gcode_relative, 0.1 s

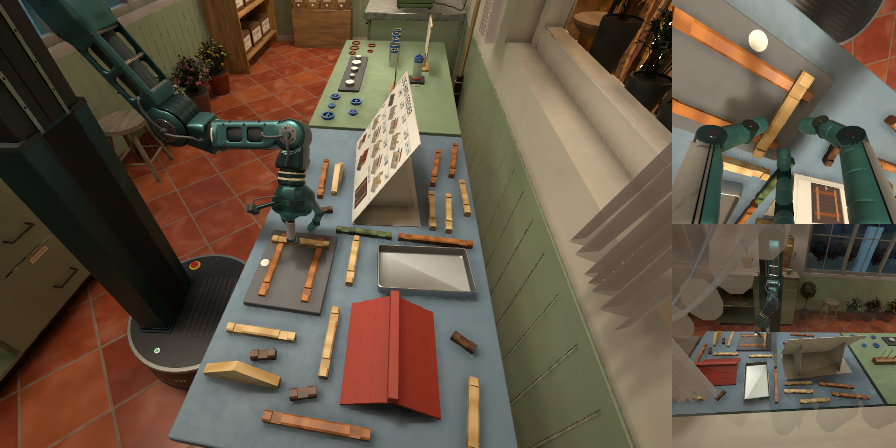R 490 -104 72, 0 11 -99, 10 99 11, 42, tips 0 -31 153, 25 14 152, -25 14 152. Base. Camera 630 -663 666, -6 70 -71, 100 6 -3

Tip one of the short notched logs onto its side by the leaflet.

G91 G1 X0.1 Y-0.1 Z6.2 A0.0 B0.0 C0.0 S42.0
